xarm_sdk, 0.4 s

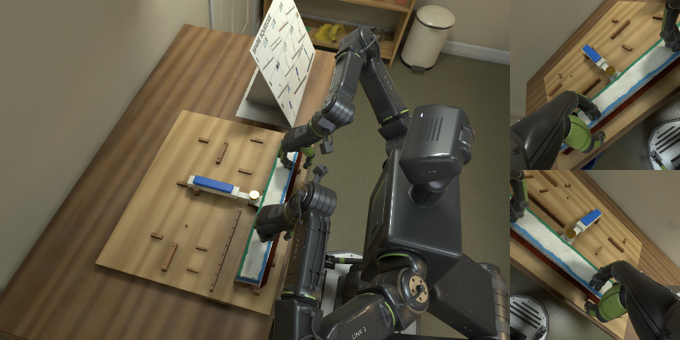R 329 -90 66, -17 -1 -98, 98 8 -17, 28, tips 15 25 124, 24 69 125, 6 68 126, -10 40 66, -21 39 59. L 331 138 67, -18 2 -98, -98 10 18, 28, tips 15 -26 124, 24 -68 126, 6 -69 126, -10 -40 66, -22 -39 60. Base. Camera 289 621 945, 13 -59 -79, -96 -27 4
right.set_servo_cartesian([328.6, -90.1, 66.2, -170.0, -0.4, 94.5])
right.set_gripper_position(250)
right.move_thumb(14.9, 25.2, 124.5)
right.move_index(23.8, 68.5, 125.2)
right.move_middle(6.2, 68.4, 125.5)
right.move_ring(-9.7, 39.7, 65.9)
right.move_little(-20.9, 38.6, 59.2)
left.set_servo_cartesian([330.7, 138.4, 67.4, 169.6, 0.0, -95.9])
left.set_gripper_position(249)
left.move_thumb(15.1, -25.5, 123.9)
left.move_index(23.5, -68.4, 125.5)
left.move_middle(6.3, -68.7, 125.5)
left.move_ring(-10.1, -40.2, 66.2)
left.move_little(-21.5, -39.4, 59.7)
base.move(0.0, 0.0, 0.0)

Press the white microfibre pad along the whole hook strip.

right.set_servo_cartesian([328.1, -116.1, 62.0, -170.0, -0.4, 94.5])
right.set_gripper_position(249)
right.move_thumb(15.3, 25.6, 124.0)
right.move_index(24.0, 68.3, 125.5)
right.move_middle(6.3, 68.1, 125.8)
right.move_ring(-9.8, 39.9, 66.7)
right.move_little(-20.7, 38.6, 59.2)
left.set_servo_cartesian([331.1, 113.4, 63.5, 169.6, 0.1, -95.9])
left.set_gripper_position(246)
left.move_thumb(15.2, -25.5, 123.9)
left.move_index(23.3, -67.8, 125.4)
left.move_middle(6.3, -68.5, 124.9)
left.move_ring(-10.2, -39.6, 65.8)
left.move_little(-21.2, -39.3, 60.3)
base.move(0.1, 0.0, 0.0)
